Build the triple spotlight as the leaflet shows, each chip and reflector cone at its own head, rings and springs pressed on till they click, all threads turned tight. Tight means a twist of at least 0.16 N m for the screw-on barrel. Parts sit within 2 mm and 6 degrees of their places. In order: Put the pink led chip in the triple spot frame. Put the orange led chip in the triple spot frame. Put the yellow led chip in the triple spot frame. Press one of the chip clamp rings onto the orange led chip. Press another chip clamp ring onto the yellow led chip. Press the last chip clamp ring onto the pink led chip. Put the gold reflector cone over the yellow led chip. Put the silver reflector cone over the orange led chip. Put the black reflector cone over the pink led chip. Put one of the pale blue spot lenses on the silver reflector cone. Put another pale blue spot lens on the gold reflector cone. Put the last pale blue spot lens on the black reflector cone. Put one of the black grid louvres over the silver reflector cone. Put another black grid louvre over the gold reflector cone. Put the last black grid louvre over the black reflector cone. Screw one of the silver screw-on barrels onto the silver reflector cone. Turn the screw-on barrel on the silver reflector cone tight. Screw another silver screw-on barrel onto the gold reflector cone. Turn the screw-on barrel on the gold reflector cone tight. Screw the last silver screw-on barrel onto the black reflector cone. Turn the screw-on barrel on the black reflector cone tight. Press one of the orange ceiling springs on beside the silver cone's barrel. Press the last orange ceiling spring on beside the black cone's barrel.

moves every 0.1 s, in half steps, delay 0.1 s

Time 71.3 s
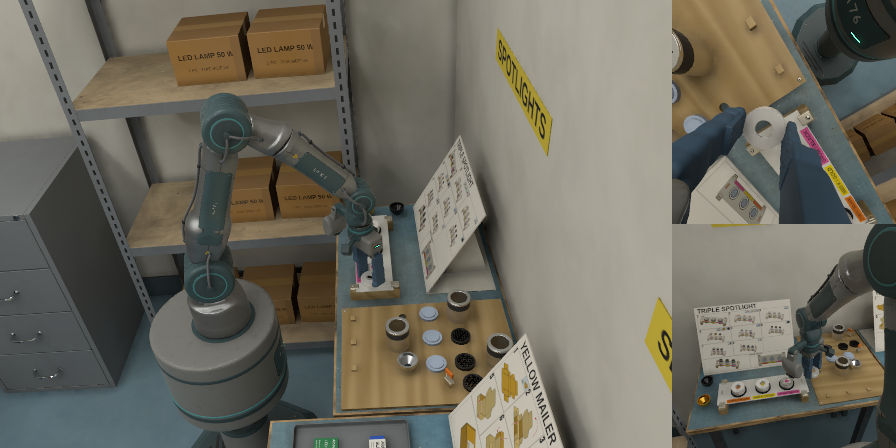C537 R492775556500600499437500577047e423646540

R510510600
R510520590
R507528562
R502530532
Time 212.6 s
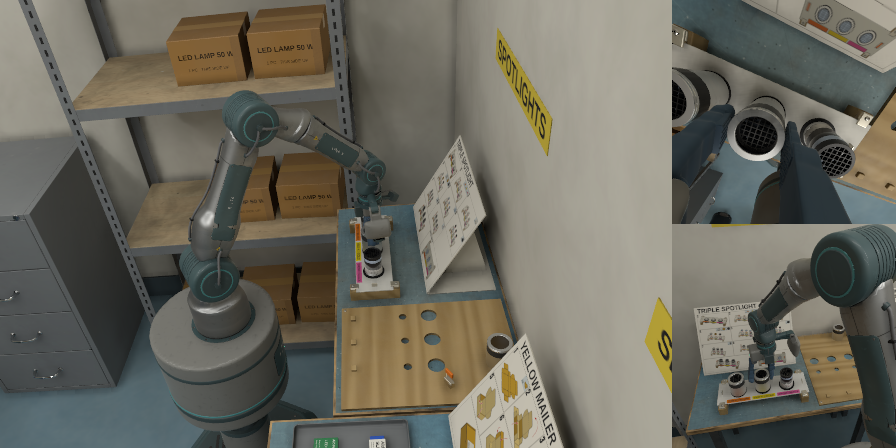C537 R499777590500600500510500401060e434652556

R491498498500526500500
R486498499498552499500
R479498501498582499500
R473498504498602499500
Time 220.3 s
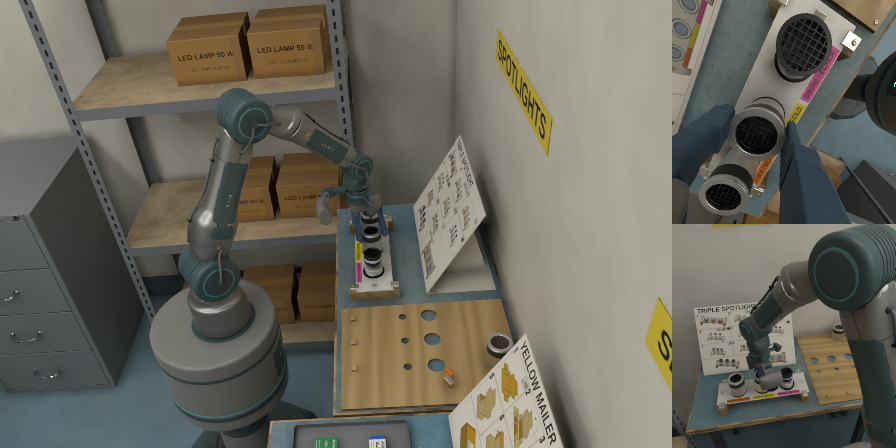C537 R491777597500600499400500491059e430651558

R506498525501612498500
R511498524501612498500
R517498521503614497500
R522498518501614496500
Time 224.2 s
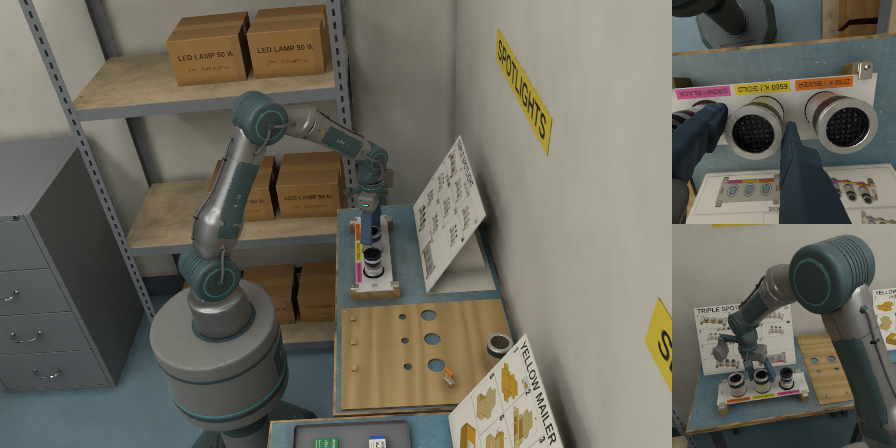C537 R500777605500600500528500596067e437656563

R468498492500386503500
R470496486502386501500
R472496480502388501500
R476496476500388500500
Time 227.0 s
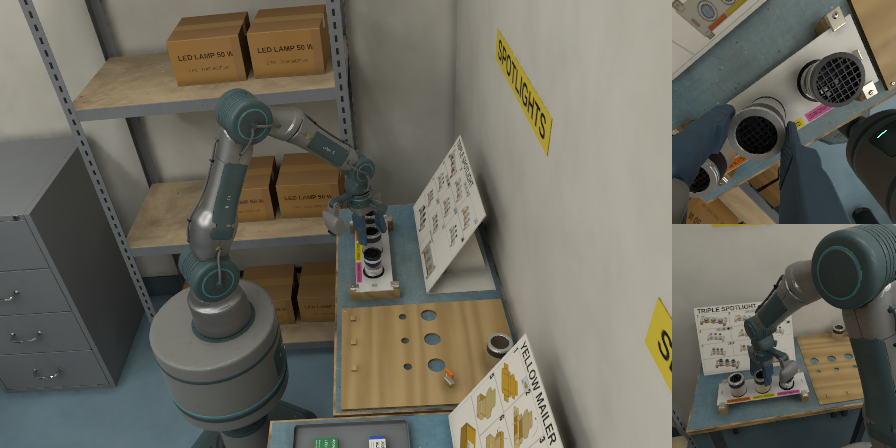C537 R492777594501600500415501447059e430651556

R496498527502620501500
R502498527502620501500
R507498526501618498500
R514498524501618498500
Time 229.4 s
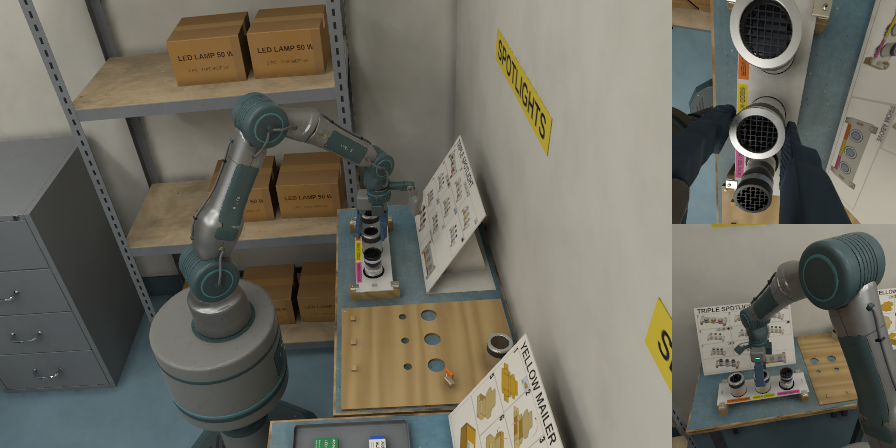C537 R505777596500600501599500483058e439655559

R500502497500502500510
R500502497500502500509
hold
hold
hold
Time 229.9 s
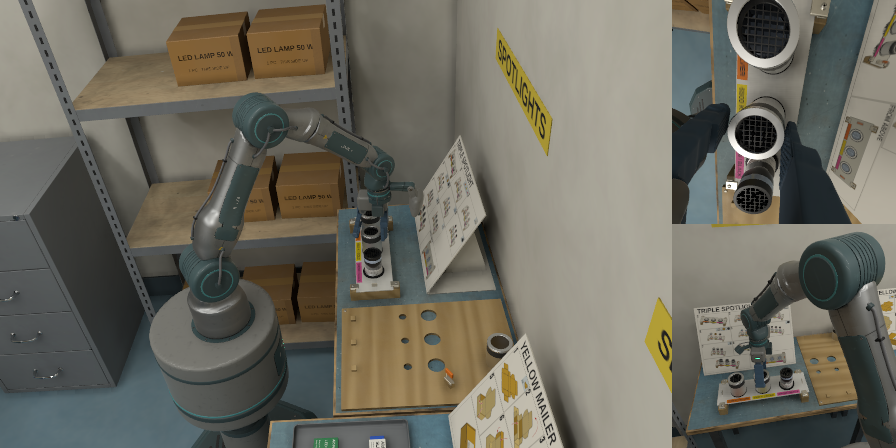C537 R506777596500600501598500482068e439656559

hold
R497488497
R498472499
R504454495500498500500
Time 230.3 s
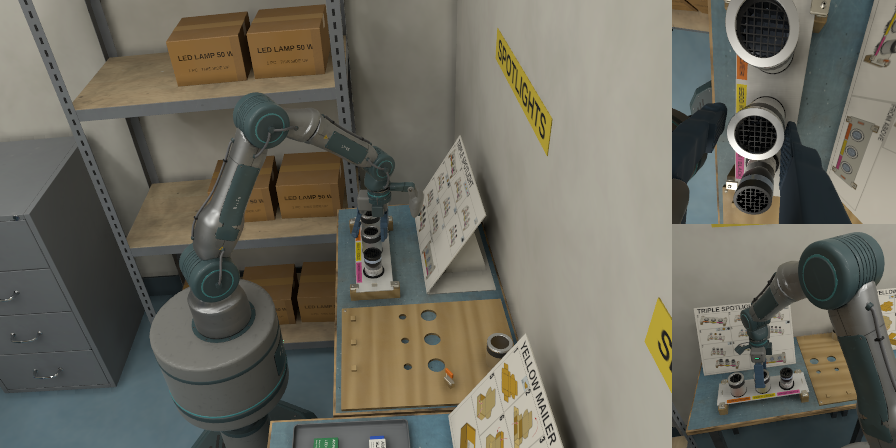C537 R506777596500600501598500482067e439655559

R506440489500496500500
R516446467500484500500
R531462435500462500500
R545482408500444500500
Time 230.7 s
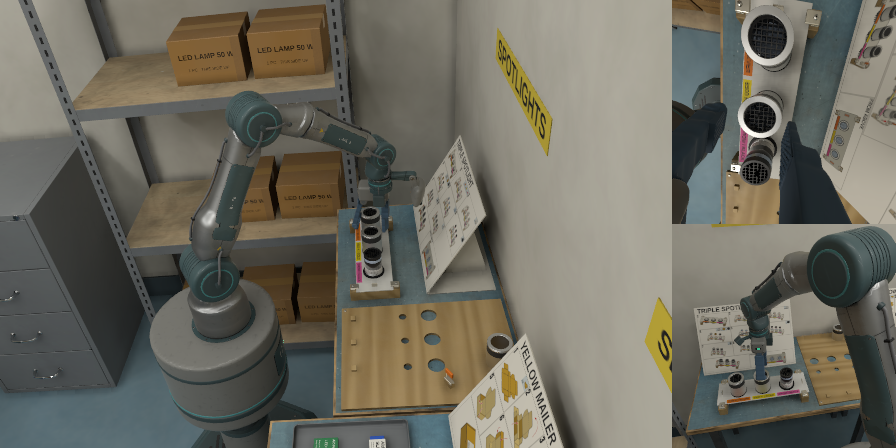C537 R507767594500600501599500487067e435653556

R552492400500430500500
R549496404500424500500
R545498408500420500500
R543498411500420500500
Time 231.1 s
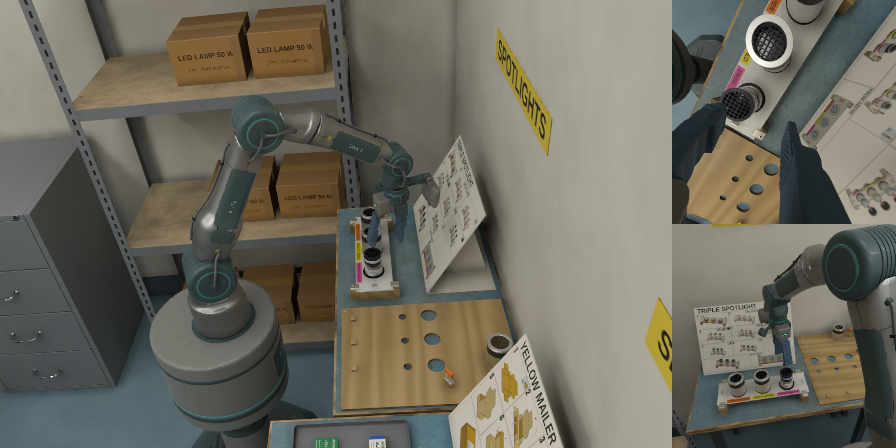C537 R518765575500600501594500533067e439653549

R542498416500420500500
R541498420498420499500
R539498423498418499500
R537498425501418498500
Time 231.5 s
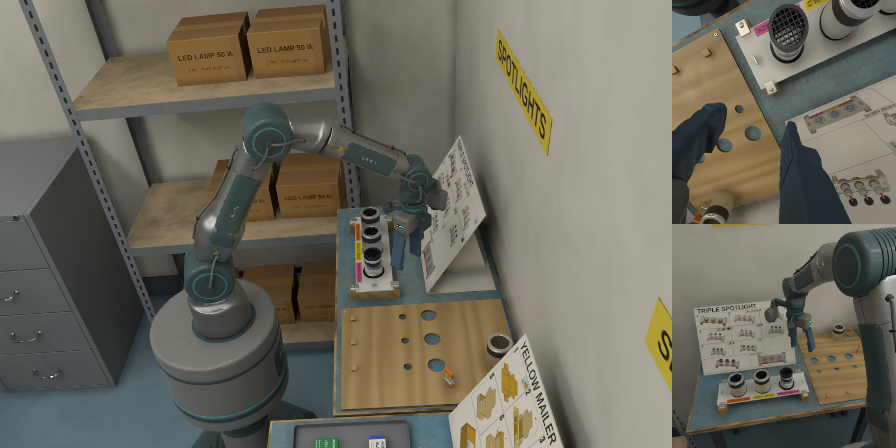C537 R527765557499600500561500579067e445655543

R538498428501420498500
R536498426500420500500
R536498426498418499500
R539498426498418499500
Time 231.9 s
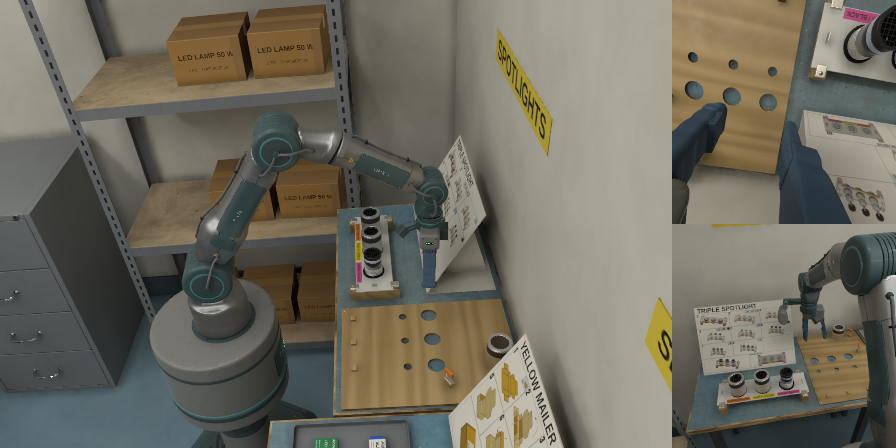C537 R535765542499600501507499600067e450658537

R539498426500420500500
R537498425500420500500
R540498422500420500500
R541498420498420499500
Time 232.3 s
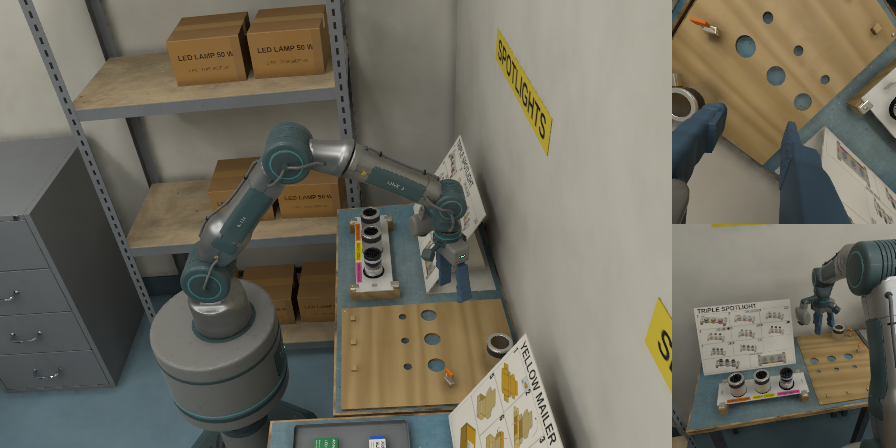C537 R543765526499600500450499587067e456663530

R544498417500420497500
R546500411501420498500
R548504405500422500500
R547520409498430499500
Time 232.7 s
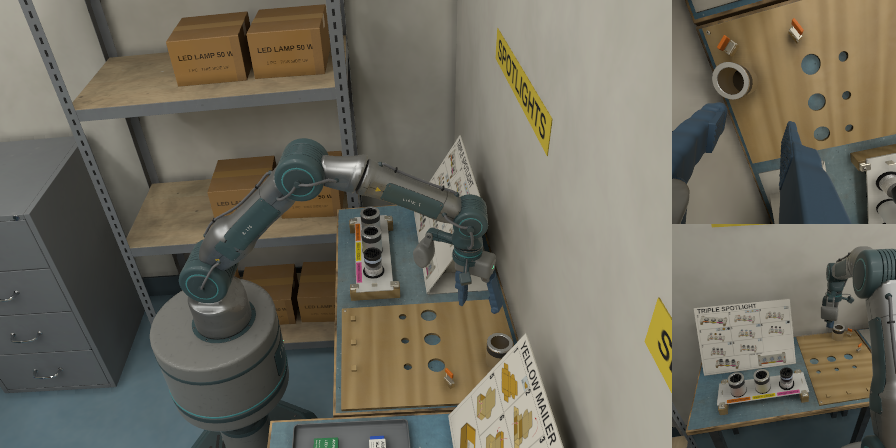C537 R553765508500600501411499545067e464670522

R539538423498442499500
R527548447498460499500
R514546473498480499500
R503530493
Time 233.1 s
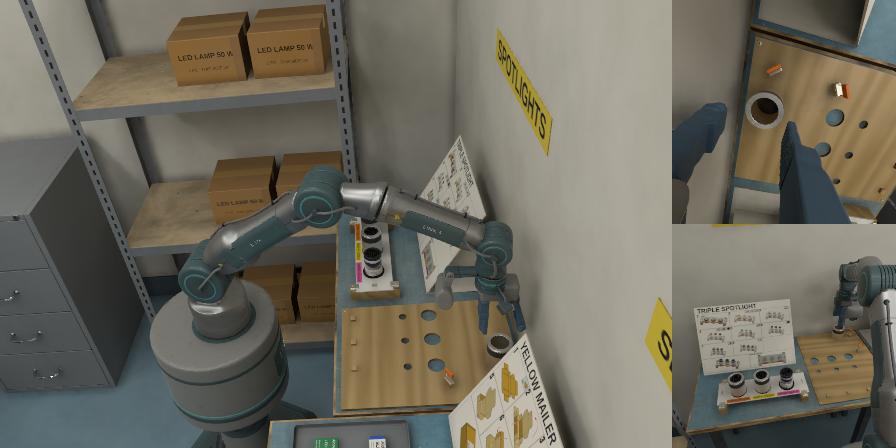C537 R561772492499600501400499504067e473682514

R497512500
R497500503498500499500
hold
hold
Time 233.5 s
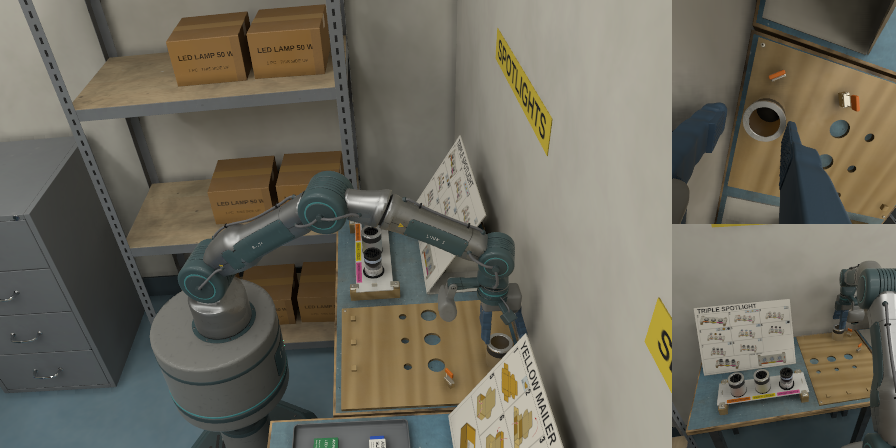C537 R562776491500600500400500502067e474684513

hold
hold
R496496505
hold
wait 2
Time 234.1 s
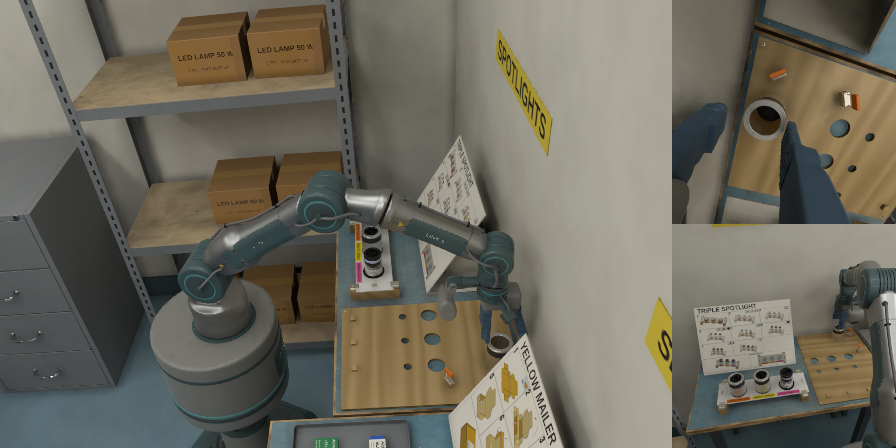C537 R562776491500600500400500501067e474683514

R494512501
R489526501
R490538502
R496540502
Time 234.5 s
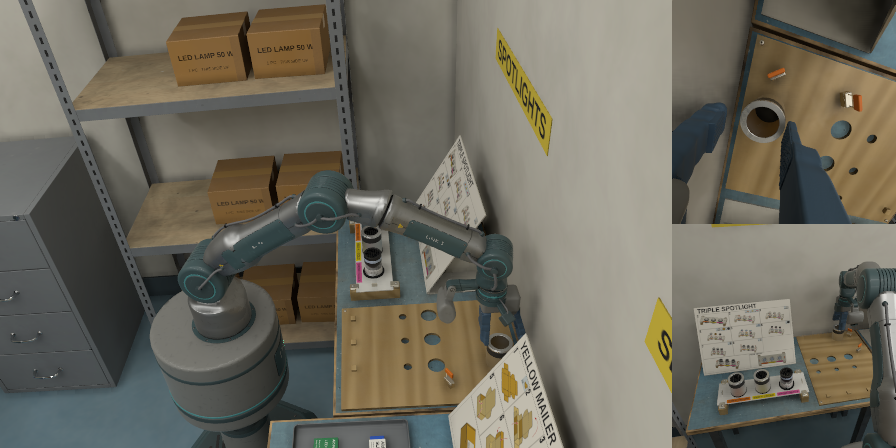C537 R561779491500600500400500501067e474684514

R499532502
R500520500
R499506502
hold
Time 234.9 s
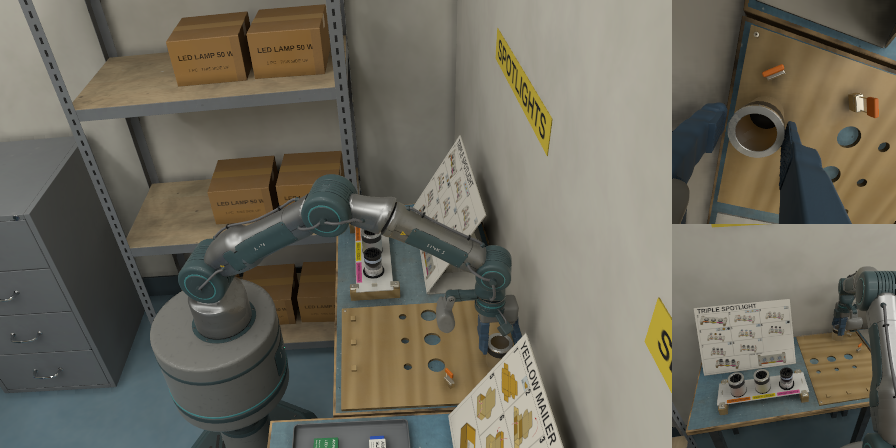C537 R561786491500600500400500501067e475686513

hold
R499496502501500498484
hold
hold
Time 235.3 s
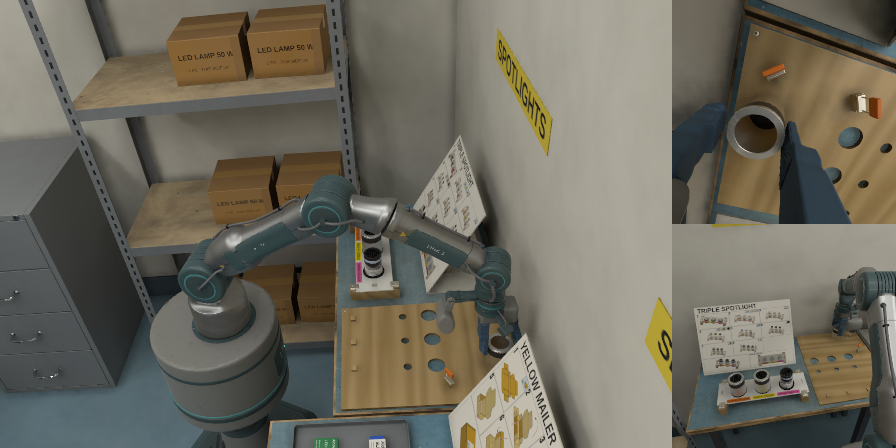C537 R561786491500600500400500501067e475686513

hold
hold
hold
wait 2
R497476503
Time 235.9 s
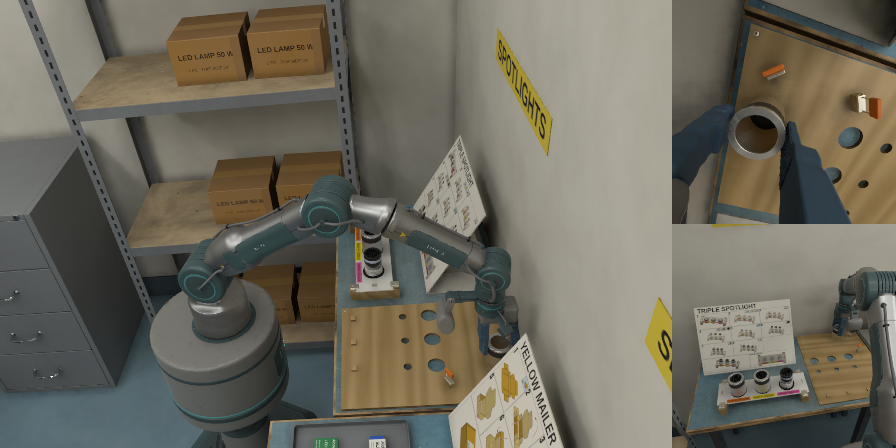C537 R561786491500600500400500501060e475686513

R497450503498496499500
R495418506498488499500
R488404511500478500500
R478398524500470500500
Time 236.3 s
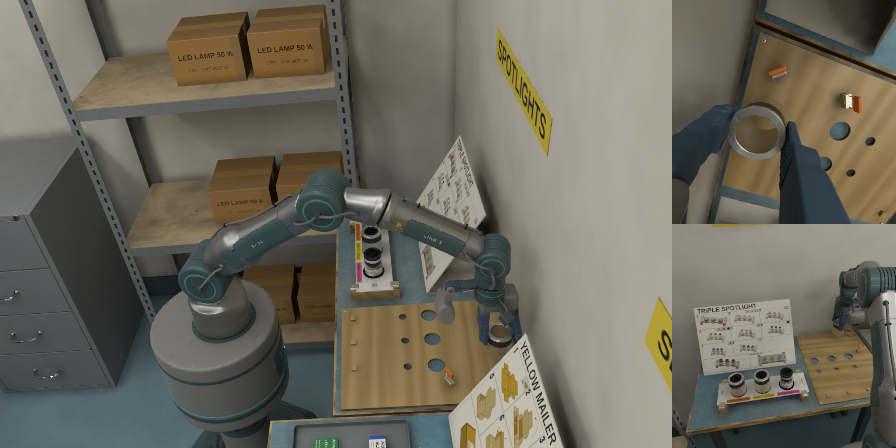C537 R561775492501600500400501496060e473682514

R468404536500466500500
R452424556500462500500
R441448571502458501500
R431474580502456501500
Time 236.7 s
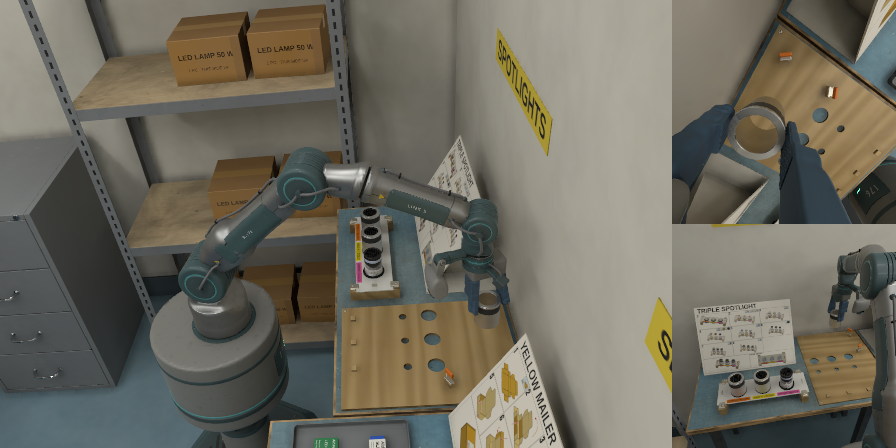C537 R553758500501600500405501470060e464671518

R428488583502454501500
R427496585500452500500
R427496585500450500500
R427496585502450501500
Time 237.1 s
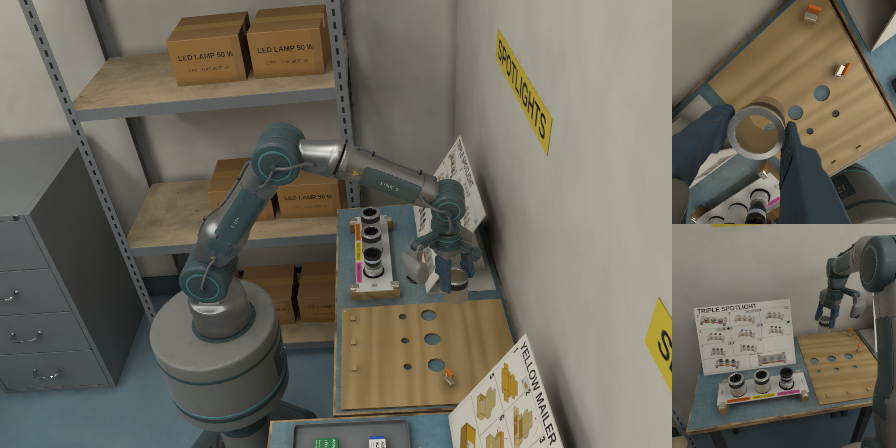C537 R539756517501600500420501440060e451659526

R428496583502450501500
R428496583502450501500
R427496585502452501500
R427496585502454501500
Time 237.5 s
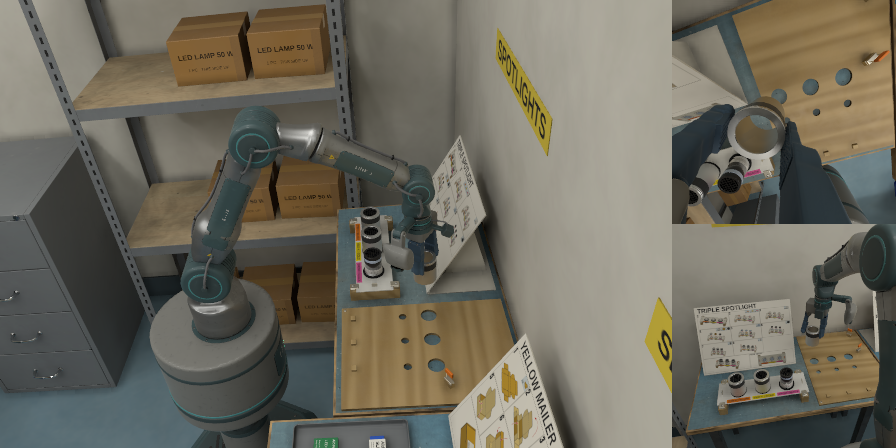C537 R524756535500600500447500415060e439652533

R428498583502458501500
R426498582502460501500
R428498580502464501500
R432498579502470501500
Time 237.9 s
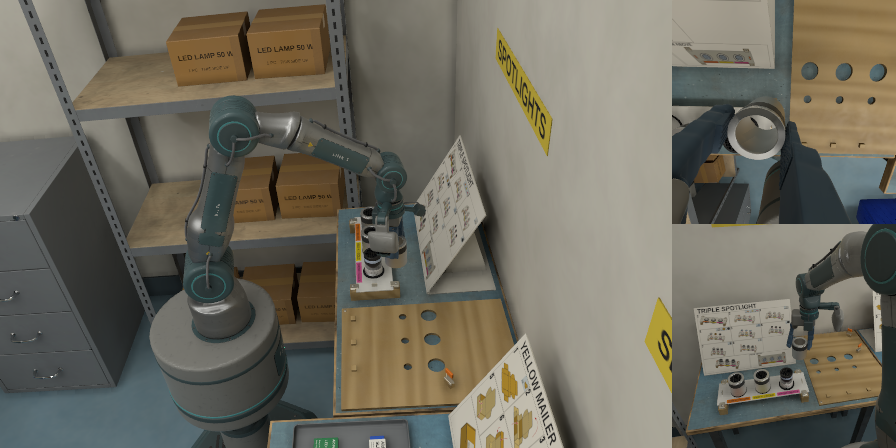C537 R509756552500600500475500403060e428647539

R438500571502476501500
R455506553502486501500
R470508535502492501500
R485506516
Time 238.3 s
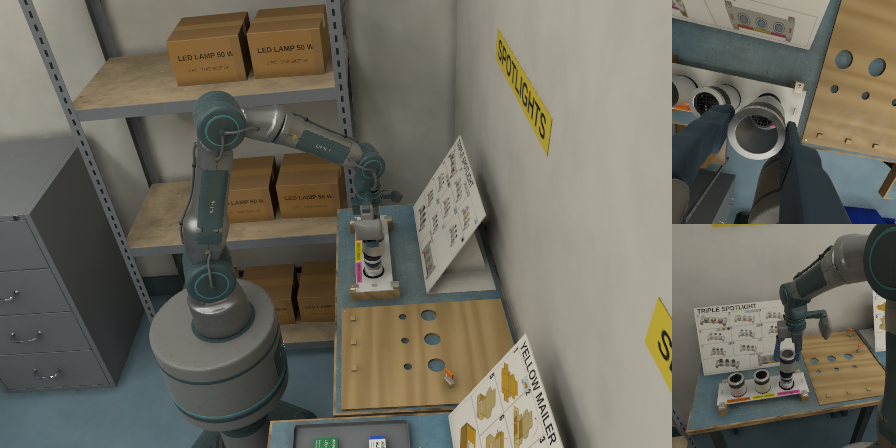C537 R498758565500600500490500401060e420645542

hold
hold
hold
hold
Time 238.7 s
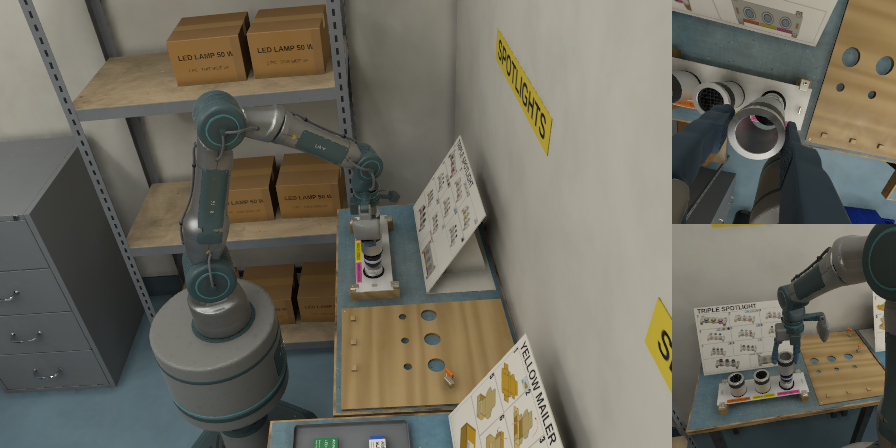C537 R497758567499600500491500400060e420645542

hold
R500498497
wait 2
R497496497
hold
R498498499
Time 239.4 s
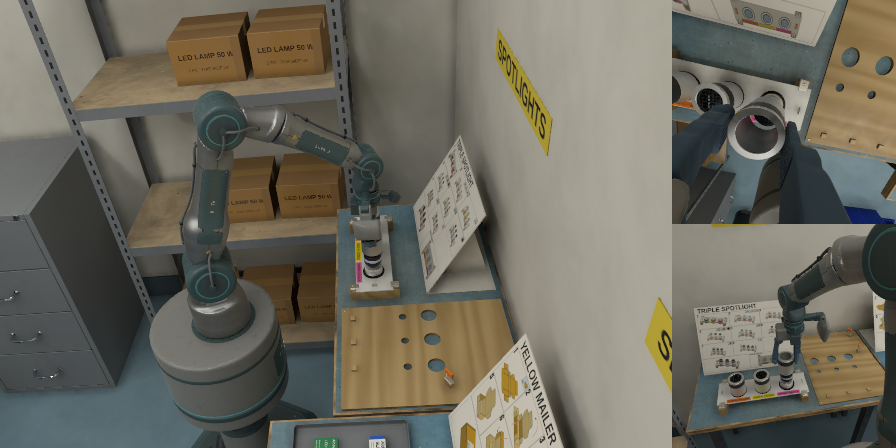C537 R497758566499600500491500400060e420645542

R498504499
R498510499
R498514499
R498518499
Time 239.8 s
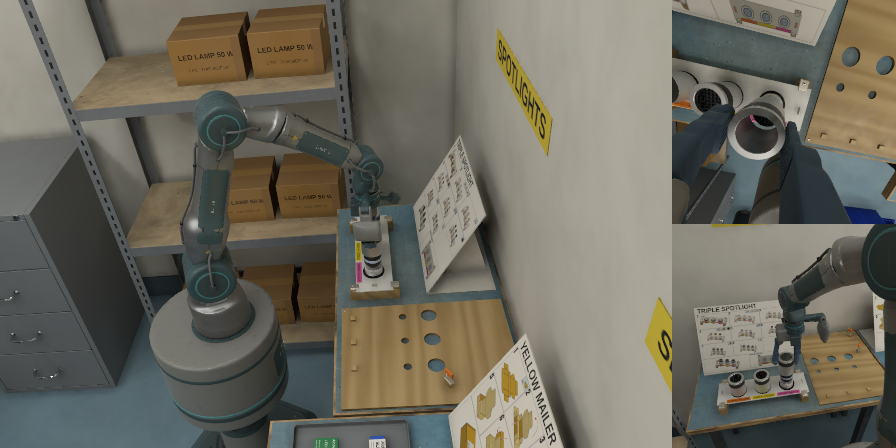C537 R497760566499600500491500400060e420645542

R498526499
R497536500
R497544500
R497548500
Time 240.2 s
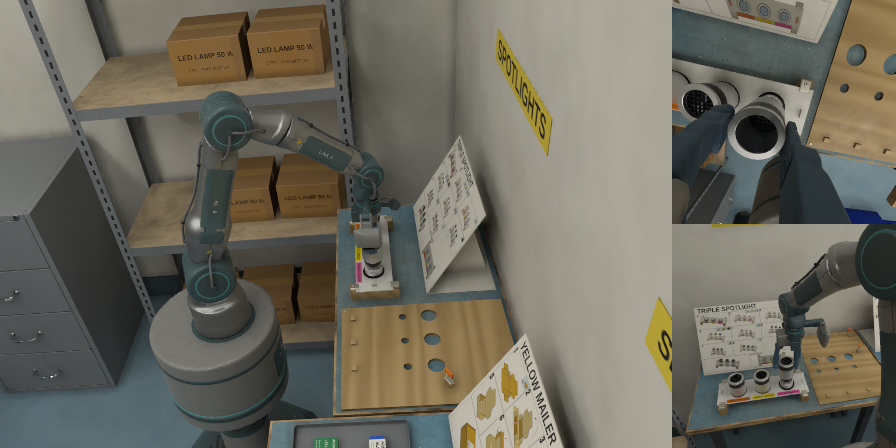C537 R497766566499600500491500400060e424646543

R497540497
R498528499
R498516499
R497510500501504498500
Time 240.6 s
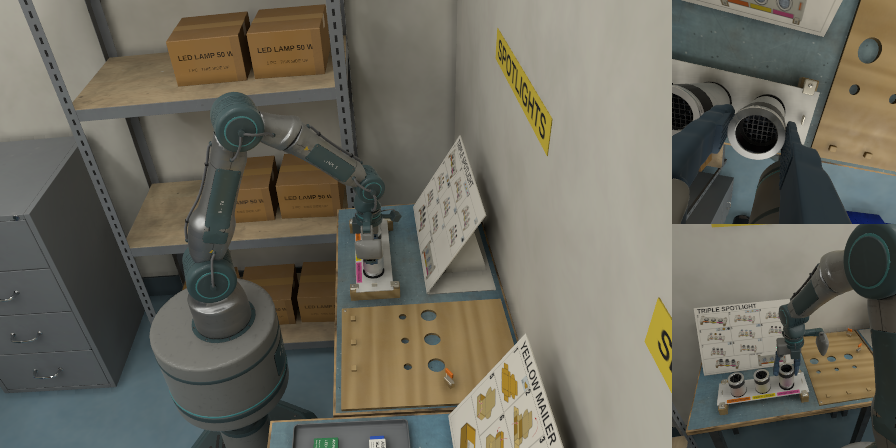C537 R497774566499600500491500400060e429648545

R492502501500526500500
R486498502500552500500
R479498507500582500500
R476498511500602500500
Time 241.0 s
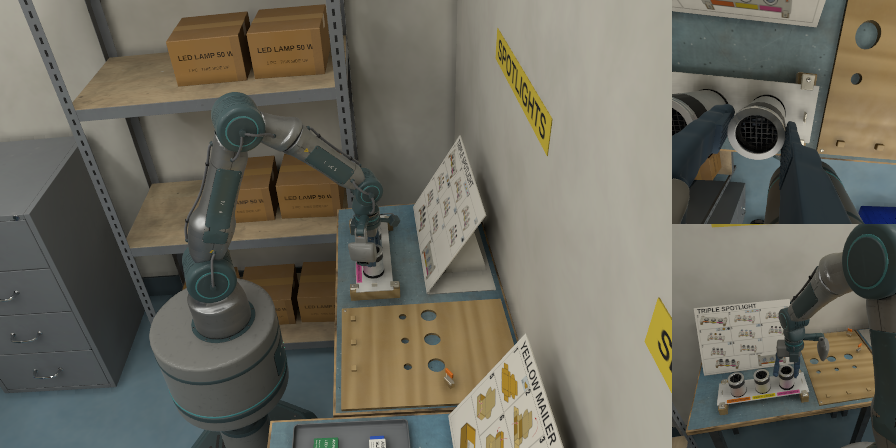C537 R496776567500600500473500404060e429648545

R477498515500612500500
R481498521500612500500
R486498524500614500500
R490498525502614501500
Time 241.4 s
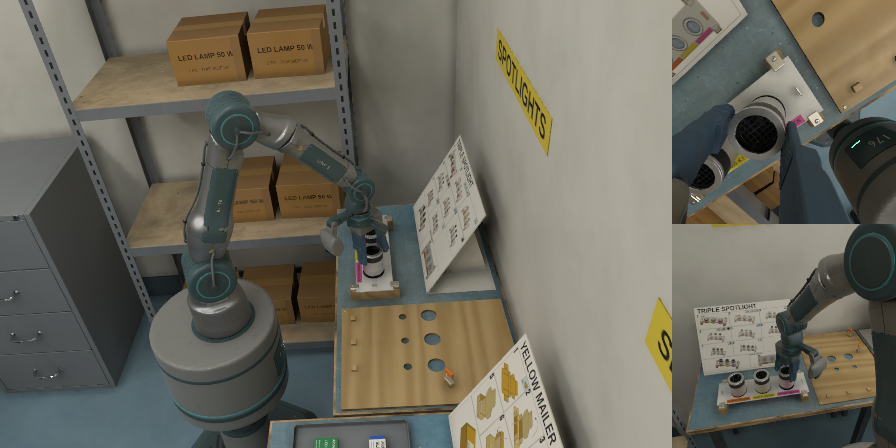C537 R491776570500600500413500450060e426647546

R497498526502614501500
R503498525503614500500
R508498525503614500500
R512498523501614498500
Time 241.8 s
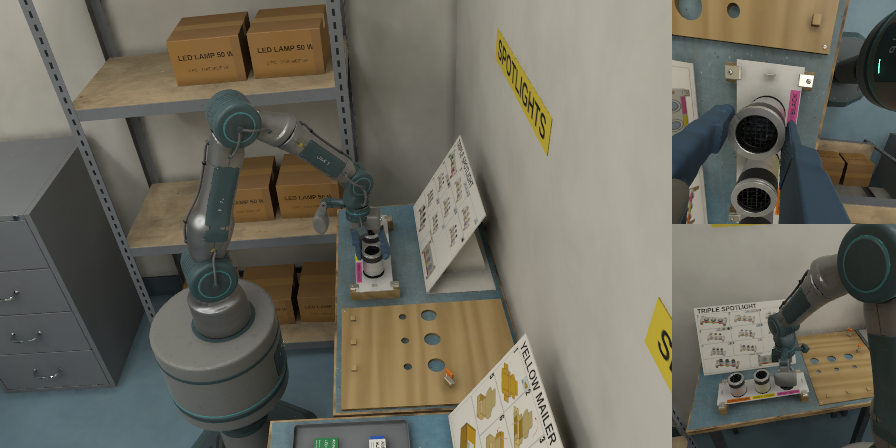C537 R491776576500600499404500530060e426648548

R518498519501614498500
R522498515500614497500
R525498510500614497500
R526498503500614497500
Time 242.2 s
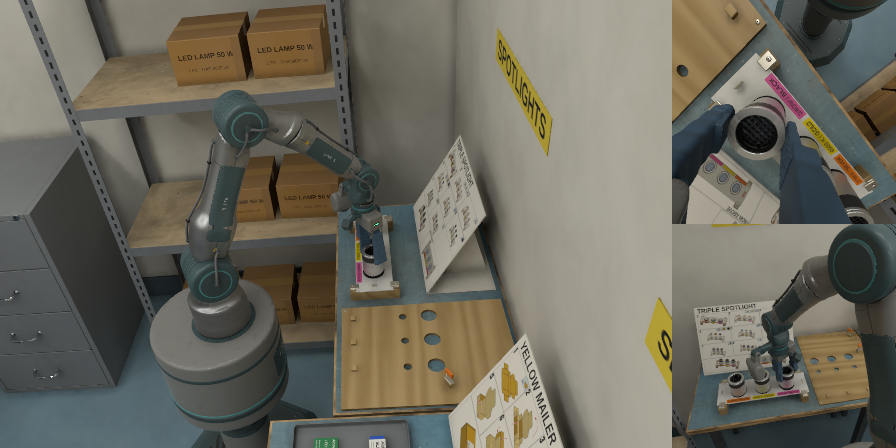C537 R495776580499600500457500590060e430649551

R528498497498614496500
R527498491497614497500
R524498486497614497500
R521498481497614497500
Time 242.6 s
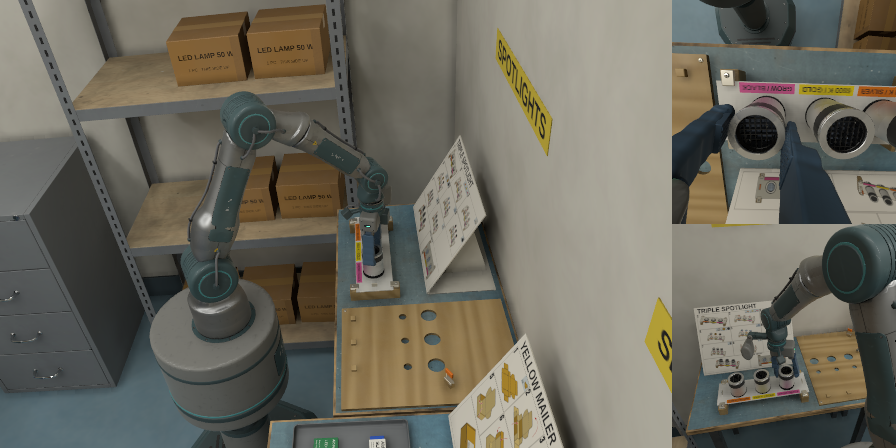C537 R501776581500600501537499593060e434651551

R517498475496614499500
R511498473496614499500
R507498472496612502500
R501498470496610502500
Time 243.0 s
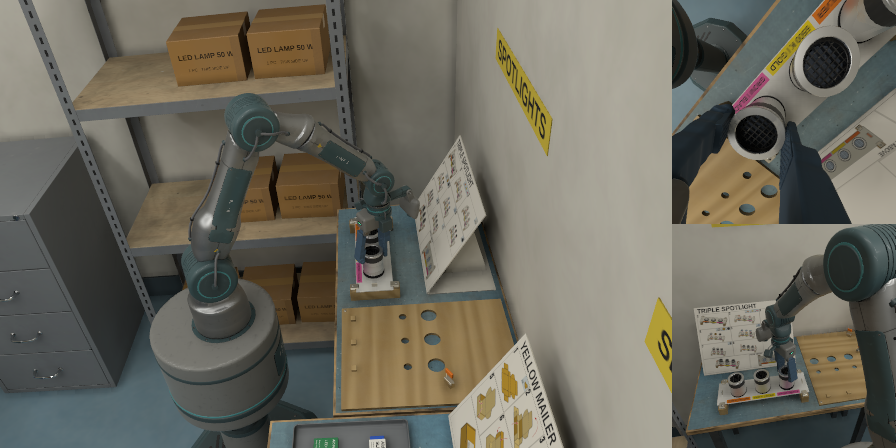C537 R505776576501600501594499535060e435651550

R497498475496594502500
R495498481497570503500
R496498489499538502500
R498498496499514502500
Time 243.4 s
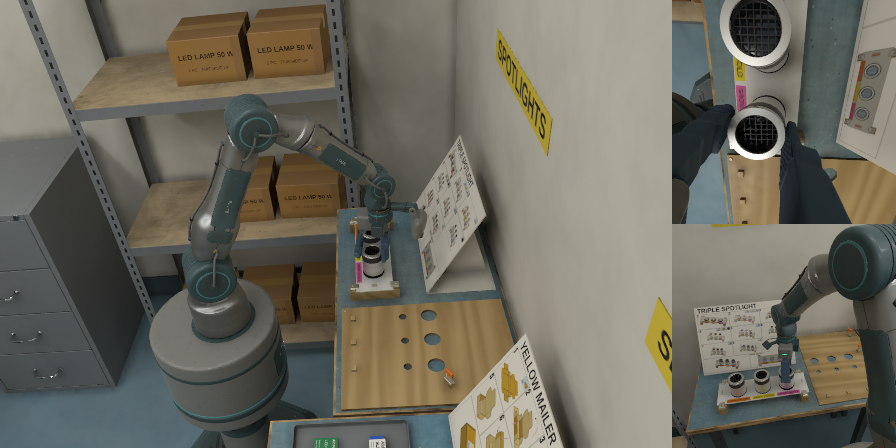C537 R505776571501600500595499470060e435651548

R498498499
hold
R498498499499500502510
R498498499499500502507
hold
